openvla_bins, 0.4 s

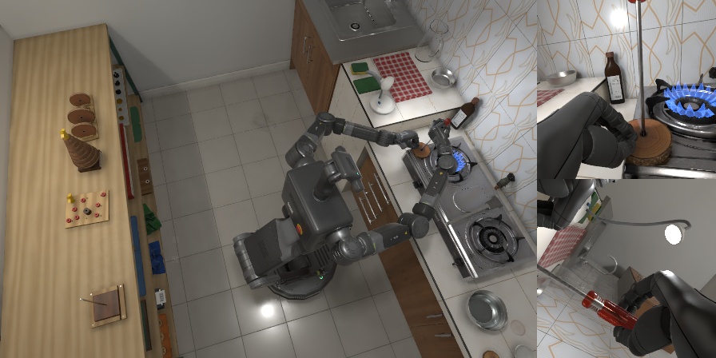R 804 -248 1571, 64 -69 35, -77 -59 24, 17, tips 15 31 124, 23 63 126, 7 63 125, -10 43 56, -22 41 51. L 767 -168 1792, 61 52 60, -69 72 7, 0, tips 14 -42 123, 22 -51 126, 4 -50 125, -13 -51 122, -28 -53 109. Base. Camera 1642, 1 -43 -90

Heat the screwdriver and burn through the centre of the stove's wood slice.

128 128 128 128 128 128 6 128 128 128 128 128 128 128 128 128 128 128 128 128 128 128 128 128 128 128 128 128 0 128 128 128 128 128 128 128 128 128 128 128 128 128 128 128 128 128 128
